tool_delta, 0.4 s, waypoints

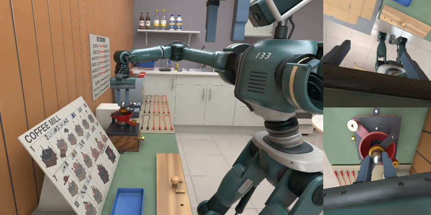R -172 257 990, 0 100 0, -97 0 -24, 23. L 117 -25 450, 0 100 0, -17 0 99, 110. Base. Camera 1224, 1 26 96, 100 -3 0

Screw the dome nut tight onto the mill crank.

R502500500500500536477 L500499500 B500500500
